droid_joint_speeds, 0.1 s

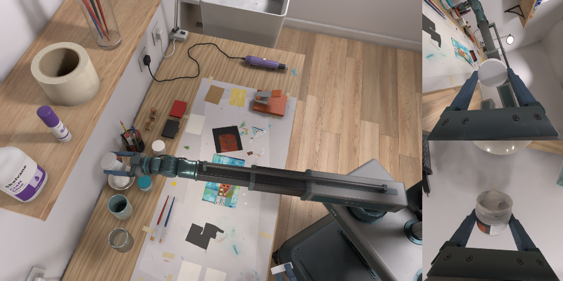R joints 38 169 169 -2 -10 2, 816 -773 171, 77 -61 -18, 62 78 0, 66. L joints -9 59 43 90 -96 165, 486 -140 216, -26 -97 0, -25 7 97, 66. Torso joints 486. Camera 741 -158 1252, -25 -41 -88, -87 50 1

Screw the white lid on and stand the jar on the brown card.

[0.03, 0.033, 0.032, 0.03, 0.66, 0.00, 0.30, 0.00, 0.001, 0.001, 0.00, 0.00, 0.00, 0.31, 0.001]
